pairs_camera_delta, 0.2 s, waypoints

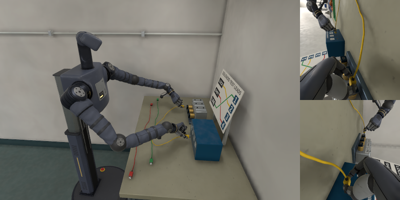R 249 246 1247, 76 60 24, 9 -46 88, 6, tips 16 32 124, 16 61 125, 7 45 62, -10 43 56, -22 41 51. L 285 53 1618, 76 60 24, 9 -46 88, 6, tips 15 -32 124, 15 -61 125, 7 -45 63, -11 -42 56, -22 -41 51. Base. Camera 856, 0 -89 -46

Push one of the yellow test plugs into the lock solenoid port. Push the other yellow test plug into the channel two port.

R: position x=+5 y=+4 z=+1 rotation rx=+0.0 ry=+0.0 rz=-0.1 grip=-6 thumb thumb_x=+2 thumb_y=+17 thumb_z=-6 index index_x=+3 index_y=-17 index_z=-6 middle middle_x=+0 middle_y=+0 middle_z=+0 ring ring_x=+0 ring_y=+0 ring_z=+0 little little_x=+0 little_y=+0 little_z=+1 | L: position x=+4 y=+5 z=+2 rotation rx=+0.1 ry=+0.0 rz=+0.0 grip=-6 thumb thumb_x=+2 thumb_y=-18 thumb_z=-6 index index_x=+3 index_y=+17 index_z=-6 ring ring_x=+0 ring_y=+0 ring_z=+0 little little_x=+1 little_y=+0 little_z=+1 | base forward=+0 left=+0 turn_left=+0.0
